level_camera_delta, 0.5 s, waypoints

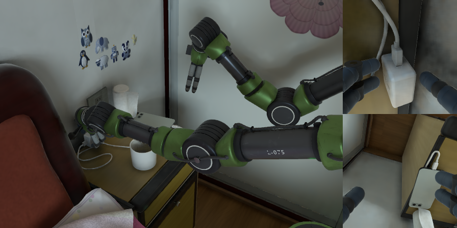R 74 663 1146, -17 98 7, -17 4 -98, 82, tips 0 -50 145, 12 49 146, -12 49 147. L -285 789 985, -16 90 41, -74 -39 55, 46, tips 0 32 146, 12 -31 147, -12 -31 147. Camera 827, 0 58 82, 100 1 0

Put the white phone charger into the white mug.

R500500500500500500501t500500500i500501500m500500500 L500501500500500500490t500494500i500505500m500505500
